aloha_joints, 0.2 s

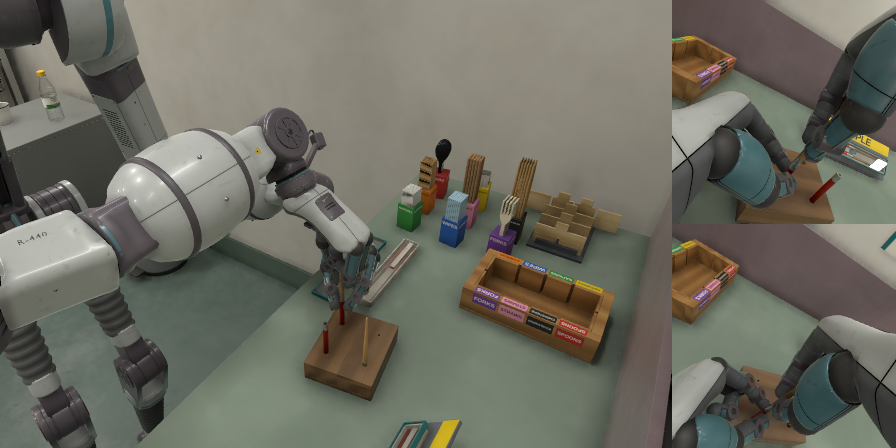R joints 84 0 -92 98 33 -93 94, 559 301 151, -1 2 -100, 100 5 -1, 0, tips 21 46 153, 25 68 154, 9 55 79. L joints -2 12 21 119 55 -50 31, 553 310 87, 44 -75 -50, -86 -50 0, 0, tips 22 -47 153, 25 -71 154, 9 -56 79. Torso joints 534. Camera 976 -158 706, -56 59 -58, 73 68 0
[-0.042, 0.212, 0.362, 2.076, 0.968, -0.868, 0.537, 0.00, 0.022, -0.047, 0.153, 0.025, -0.071, 0.154, 0.009, -0.056, 0.079, 1.467, -0.006, -1.602, 1.712, 0.577, -1.631, 1.648, 0.00, 0.021, 0.046, 0.153, 0.025, 0.068, 0.154, 0.009, 0.055, 0.079, 0.534]

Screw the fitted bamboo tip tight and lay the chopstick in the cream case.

[-0.042, 0.211, 0.361, 2.077, 0.965, -0.868, 0.538, 0.00, 0.023, -0.058, 0.149, 0.027, -0.059, 0.150, 0.009, -0.056, 0.079, 1.452, -0.056, -1.597, 1.670, 0.569, -1.764, 1.773, 0.00, 0.022, 0.046, 0.153, 0.025, 0.069, 0.154, 0.009, 0.054, 0.079, 0.534]
